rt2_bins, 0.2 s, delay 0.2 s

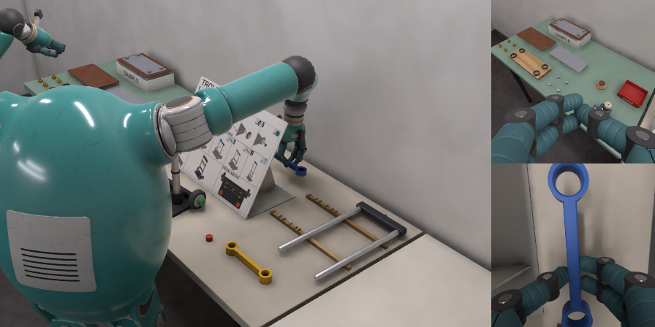R 525 -425 821, 6 5 -100, 73 -68 1, 6, tips 0 -11 145, 12 12 146, -12 12 146. L 542 298 1140, 77 -9 -63, -11 -99 1, 0, tips 0 10 143, 12 2 144, -12 1 144. Base. Camera -1141 -552 1823, 85 13 -52, 15 -99 -1

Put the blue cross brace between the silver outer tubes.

0 130 128 164 137 123 134 255 128 128 128 128 128 128 128 128 128 128 128 128 128 128 128 255 128 134 130 128 124 130 128 124 130 128 128 128
